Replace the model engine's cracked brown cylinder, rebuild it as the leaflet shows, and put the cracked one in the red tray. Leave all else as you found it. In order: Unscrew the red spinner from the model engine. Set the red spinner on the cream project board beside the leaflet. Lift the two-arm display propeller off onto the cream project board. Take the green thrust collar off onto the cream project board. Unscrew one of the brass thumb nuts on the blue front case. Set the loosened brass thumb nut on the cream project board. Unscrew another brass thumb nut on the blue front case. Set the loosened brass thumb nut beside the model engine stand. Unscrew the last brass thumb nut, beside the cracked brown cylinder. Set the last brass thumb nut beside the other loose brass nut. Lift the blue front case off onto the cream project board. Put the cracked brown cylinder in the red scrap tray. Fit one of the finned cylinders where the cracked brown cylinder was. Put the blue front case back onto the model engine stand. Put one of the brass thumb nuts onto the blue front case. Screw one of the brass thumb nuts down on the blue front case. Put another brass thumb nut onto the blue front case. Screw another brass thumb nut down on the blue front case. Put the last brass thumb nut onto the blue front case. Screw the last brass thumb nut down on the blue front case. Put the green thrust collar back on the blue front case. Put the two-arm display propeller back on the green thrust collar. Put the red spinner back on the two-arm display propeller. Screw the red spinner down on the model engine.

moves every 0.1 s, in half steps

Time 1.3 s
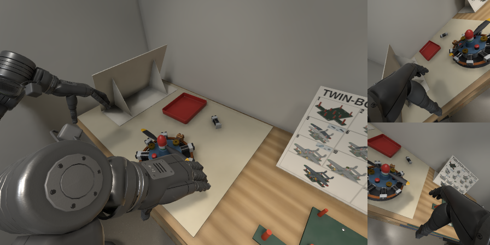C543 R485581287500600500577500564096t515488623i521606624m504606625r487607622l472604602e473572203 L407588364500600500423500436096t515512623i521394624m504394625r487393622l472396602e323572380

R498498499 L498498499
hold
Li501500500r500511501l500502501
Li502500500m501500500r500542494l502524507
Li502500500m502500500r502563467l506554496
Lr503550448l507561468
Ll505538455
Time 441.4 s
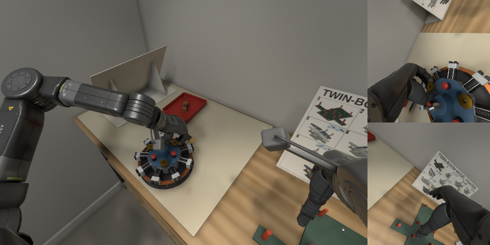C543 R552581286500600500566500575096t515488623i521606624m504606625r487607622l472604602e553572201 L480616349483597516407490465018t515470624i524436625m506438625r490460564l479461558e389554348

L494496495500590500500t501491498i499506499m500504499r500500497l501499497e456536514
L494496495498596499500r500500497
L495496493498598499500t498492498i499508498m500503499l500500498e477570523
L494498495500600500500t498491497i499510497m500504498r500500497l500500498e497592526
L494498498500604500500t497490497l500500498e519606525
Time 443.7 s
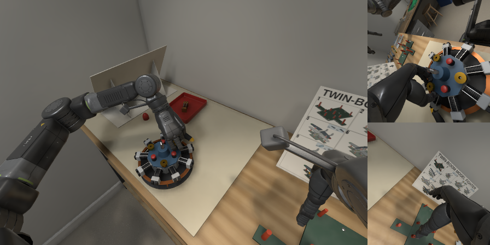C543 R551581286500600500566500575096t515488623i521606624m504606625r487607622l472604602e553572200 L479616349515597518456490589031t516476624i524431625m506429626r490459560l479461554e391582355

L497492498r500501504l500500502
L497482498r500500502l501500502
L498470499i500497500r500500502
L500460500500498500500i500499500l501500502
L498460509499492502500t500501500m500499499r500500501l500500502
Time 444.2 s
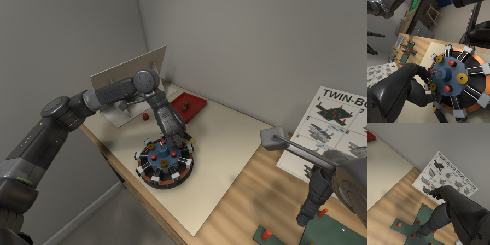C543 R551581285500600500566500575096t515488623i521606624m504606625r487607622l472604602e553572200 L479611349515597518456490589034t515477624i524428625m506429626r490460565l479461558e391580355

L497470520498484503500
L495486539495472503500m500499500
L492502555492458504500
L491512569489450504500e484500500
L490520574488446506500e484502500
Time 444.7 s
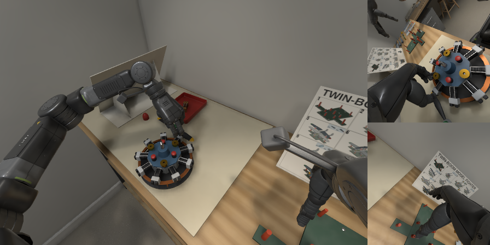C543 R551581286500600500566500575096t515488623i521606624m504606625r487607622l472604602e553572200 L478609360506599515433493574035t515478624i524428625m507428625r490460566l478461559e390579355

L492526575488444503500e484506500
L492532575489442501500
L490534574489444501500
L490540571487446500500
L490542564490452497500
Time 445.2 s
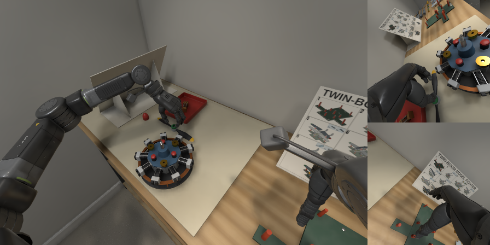C543 R551581286500600500566500575096t515488623i521606624m504606625r487607622l472604602e553572200 L475617379499600504406498534035t515478624i524428625m507428625r490460566l478461559e386582355

L492544555492460497500
L494538536496472499500
L497528520497484500500
L499516507500492500500
hold
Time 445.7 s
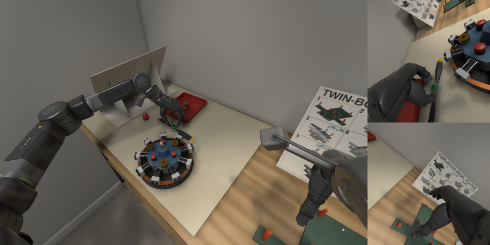C543 R551581286500600500566500575096t515488623i521606624m504606625r487607622l472604602e553572200 L474626388500600500401500512035t515478624i524428625m507428625r490460566l478461559e385586355

hold
hold
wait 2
L501496496
L502496494
hold
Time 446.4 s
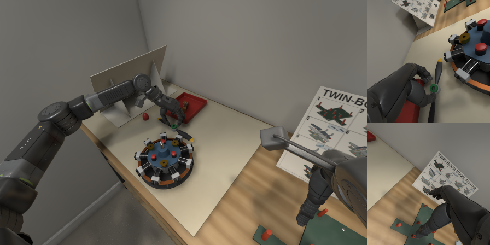C543 R551581286500600500566500575096t515488623i521606624m504606625r487607622l472604602e553572200 L475626387500600500401500512035t515478624i524428625m507428625r490460566l478461559e385586355

hold
hold
L500510500
L500520503
L499524502
L498518499e500502500
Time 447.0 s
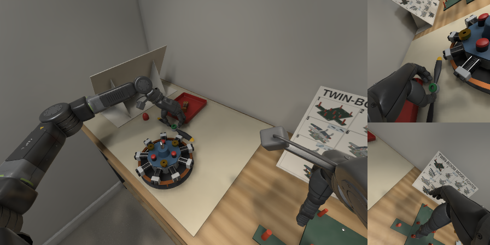C543 R551581286500600500566500575096t515488623i521606624m504606625r487607622l472604602e553572200 L475630388500600500401500512035t515478624i524428625m507428625r490460566l478461559e385587355

hold
L500500497
hold
Lt500496500i500504500m500505500
hold
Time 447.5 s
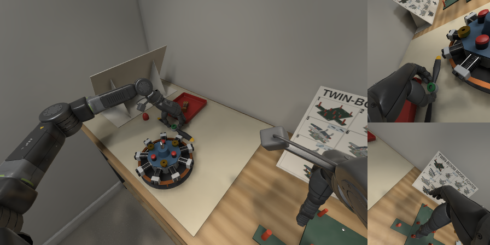C543 R551581286500600500566500575096t515488623i521606624m504606625r487607622l472604602e553572200 L475631388500600500401500512031t515476624i524430625m507430625r490460566l478461559e385587355

Lt500496500i500504500m500505500
Lt500496500i500504500m500505500
Li500504500m500505500
Lt500497500i500504500m500505500
Lt500496500i500504500m500505500
Lt500501500i500504500m500501500
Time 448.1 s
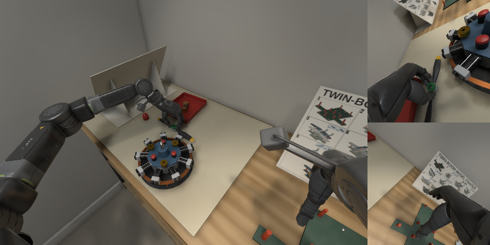C543 R551581286500600500566500575096t515488623i521606624m504606625r487607622l472604602e553572200 L475631388500600500401500512020t515472625i524436625m507438626r490460566l478461559e385587355

Lt500497499i499501500m500502499
Lt501490498i499502499m500504498r500499498l501499498
Lt501484496i499504498m499506497r500500497
Li499506498m499506497r500500497l501500497
Lt501486496i499508498m499508497r500500497l500500498
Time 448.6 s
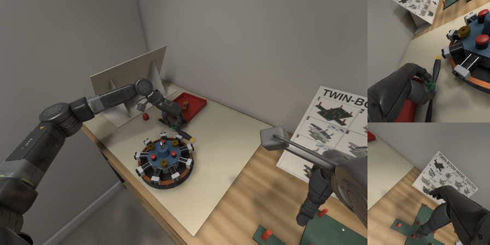C543 R551581286500600500566500575096t515488623i521606624m504606625r487607622l472604602e553572200 L475631388500600500401500512018t515470624i524436625m506438625r490460563l479460557e385587355

Lr500500497l500500498
Lr500500497l500500498
Lr500500497l501499498
hold
L498496499r500499497l500499498
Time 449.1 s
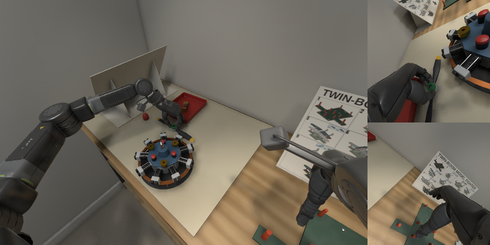C543 R551581286500600500566500575096t515488623i521606624m504606625r487607622l472604602e553572200 L475631388500600500401500512017t515470624i524437625m506439625r490460559l479459554e385587355

L498488499
L498474499
L499452492501498498500t500486496m500506498r499499499l500499498
L498434483501496498500
L494420465500490500500
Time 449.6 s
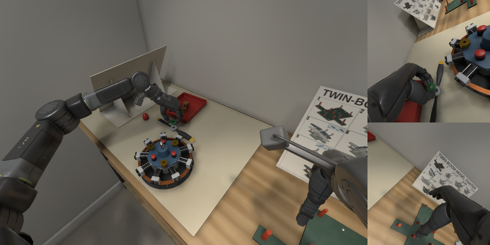C543 R551581286500600500566500575096t515488623i521606624m504606625r487607622l472604602e553572200 L475621386500600500401500510017t515470624i524437625m506439626r490458557l478458551e384584355

L492418445499482502500m500507497r500498499
L490422426500476500500e462458493
L489432414500472500500e459460491
L487442403500470500500e460464489
L488450399498468499500e470466489
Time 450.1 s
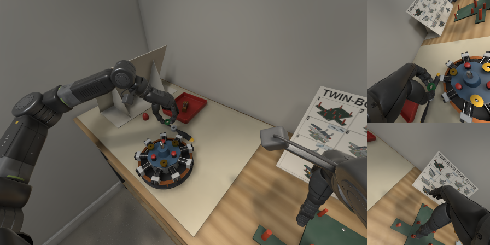C543 R551581286500600500566500575096t515488623i521606624m504606625r487607622l472604602e553572200 L472604366500600501401500488017t514470624i524437625m506439625r490457556l478458551e374575353

L487462400498468499500
L488468402497468500500
L489478410499472502500
L491488424499476502500
L492500448500482500500
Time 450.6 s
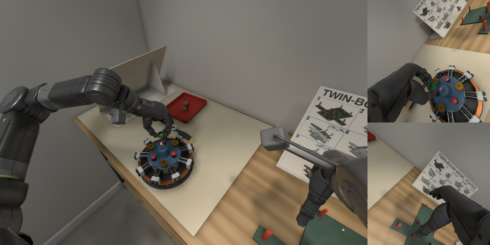C543 R551581285500600500566500575096t515488623i521606624m504606625r487607622l472604602e553572201 L470599344500600501407500464017t514470624i524437625m506439625r490457556l478458551e371568351

L494504469498490499500
L496504486
L498500496
hold
hold
hold
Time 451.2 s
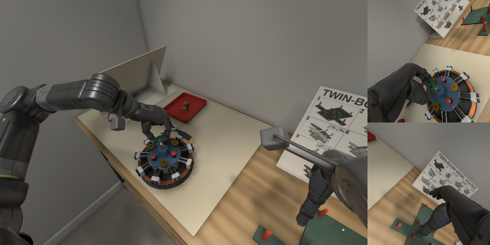C543 R551581286500600500566500575096t515488623i521606624m504606625r487607622l472604602e553572201 L470599342501600500408500461017t514470624i524437625m506439625r490457556l478458551e371568351

hold
hold
L498500499
hold
hold
Lt502486496
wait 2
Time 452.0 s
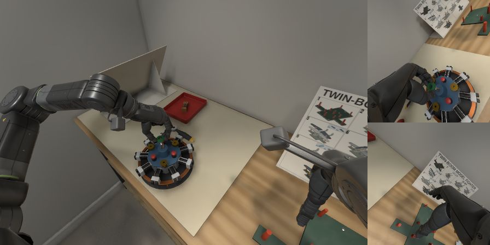C543 R551581286500600500566500575096t515488623i521606624m504606625r487607622l472604602e553572201 L470600342500600500408500462017t515470624i524437625m506439625r490457556l478458551e371568351

L497506498
L497516498
L497524498
L498524499
L500520497
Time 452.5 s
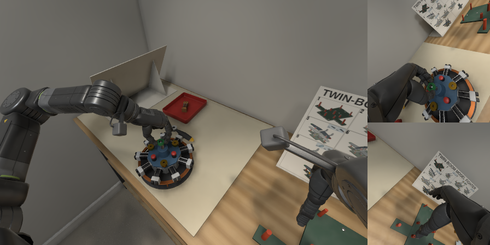C543 R551581286500600500566500575096t515488623i521606624m504606625r487607622l472604602e553572201 L469604341501600500408500461017t515470624i524437625m506439625r490457556l478458551e371570351

L500516497
L498516499
L498518499
L498516499
L498510499e500500500
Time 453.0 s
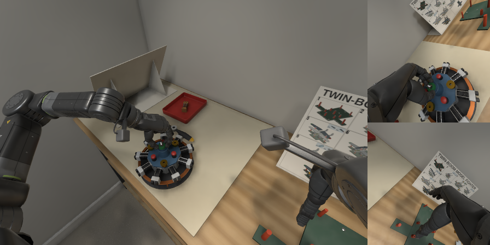C543 R551581286500600500566500575096t515488623i521606624m504606625r487607622l472604602e553572201 L469609341501600500408500462017t515470624i524437625m506439625r490457556l478458551e370572351

L498504499e501496498
hold
hold
hold
hold
Lt501493498i499504499m500503499
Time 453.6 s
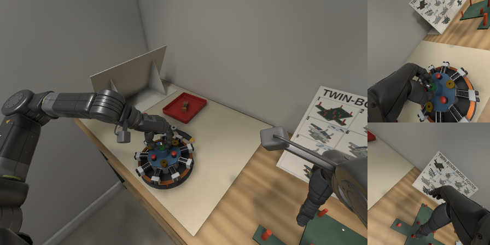C543 R551581286500600500566500575096t515488623i521606624m504606625r487607622l472604602e553572201 L469610341500600500408500461017t515470624i524437625m506439625r490457556l478458551e370571351

Lt499500500i500500501m500500501
Lt500501500i500499500m500499500
Lt500501500i500498500m500498500
Lt500502499i500498499m500498499
Lt500502500i500497500m500497500
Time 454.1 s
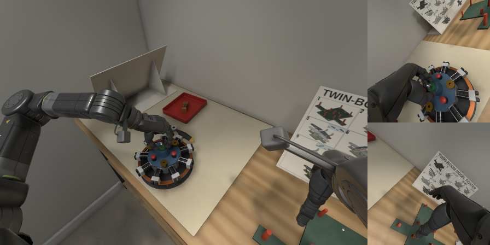C543 R551581286500600500566500575096t515488623i521606624m504606625r487607622l472604602e553572201 L469610341500600500408500461022t515473624i524435626m506437625r490457556l478458551e370571351

Lt500507500i500493500m500490500r500502504l500501503
Lt500505500i500494500m500492500r500501503
Lm500494500r500502507l501502506
Lr500501504l500501503
L498492499r500500504
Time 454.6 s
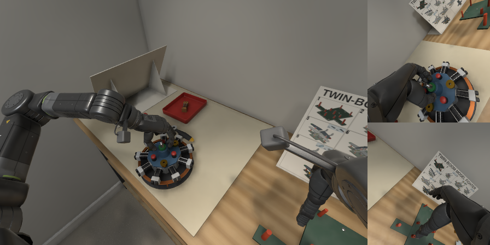C543 R551581286500600500566500575096t515488623i521606624m504606625r487607622l472604602e553572201 L469610341500600500408500461035t515478624i524428625m506428625r490459562l478460556e370571351

L498482499r500500502l500500502
L498462499m500501500r500500502
L498444499r500500502
L500442503500498500500t500501500i500499500m500499500r500500502l501500502
L501456508500496500500r500501501
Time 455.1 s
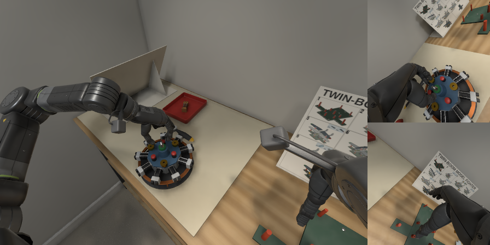C543 R551581286500600500566500575096t515488623i521606624m504606625r487607622l472604602e553572201 L469600342501600500408500461036t515478624i524428625m506428625r490459565l478460558e371568351

L503476525500492500500i500499500
L503500548502488501500
L507522572502482501500l500501500e503506502
L509540589500476500500
L510552597500474500500
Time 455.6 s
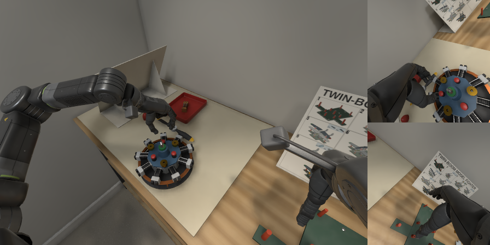C543 R551581286500600500566500575096t515488623i521606624m504606625r487607622l472604602e553572200 L471602356500600500414500450037t515479624i524427625m506427625r490460566l479461559e372568351

L510562600500474500500
L512566598501474498500
L511570596501474498500
L508570583503478500500e525520507
L507566569503482500500
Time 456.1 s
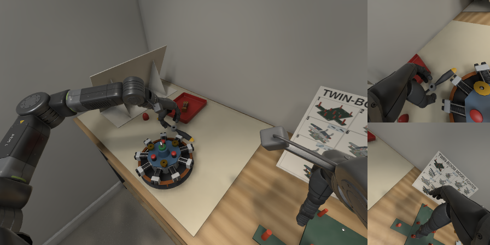C543 R551581286500600500566500575096t515488623i521606624m504606625r487607622l472604602e553572200 L474619380500600499427499432037t515479624i524427625m506427625r490460566l479461559e377575353

L506552548501486498500
L502538527
L501520511500496500500
L500508503
hold
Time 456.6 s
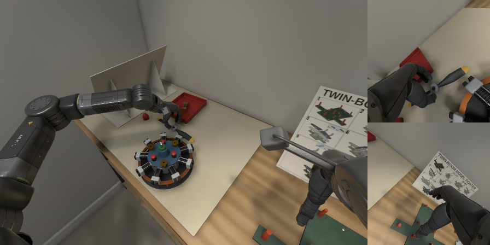C543 R551581286500600500566500575096t515488623i521606624m504606625r487607622l472604602e553572200 L475628388500600499432499427037t515479624i524427625m506427625r490460566l479461559e380579354

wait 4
L500496497
hold
hold
L498496499
hold
hold
L498504499
L498512499503498500500
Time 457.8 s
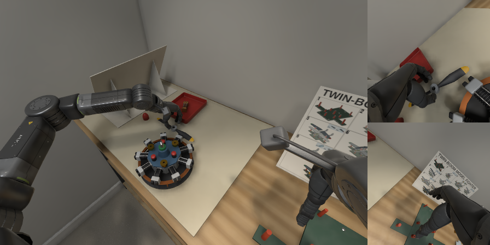C543 R551581286500600500566500575096t515488623i521606624m504606625r487607622l472604602e553572200 L475628387500600499431500427037t515479624i524427625m506427625r490460566l479461559e380579354

L498520499
L498522499
L497520500
L498512499
L498504499
